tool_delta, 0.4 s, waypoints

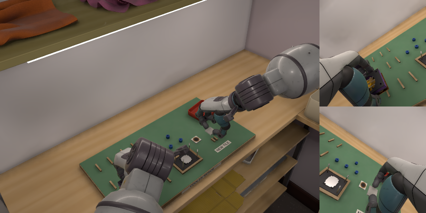R 155 713 740, -2 100 2, -63 -2 78, 10, tips 24 35 134, 27 77 136, 9 55 82. L -94 698 512, 0 100 1, 63 1 -78, 49, tips 22 -24 153, 33 -93 155, 9 -93 155. Base. Camera 799, -2 63 78, 100 3 0

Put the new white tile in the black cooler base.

R608497503500500498490t500503499i500496498m500500500 L500500500500500500485t501488498i499508499m500504499 B500500500
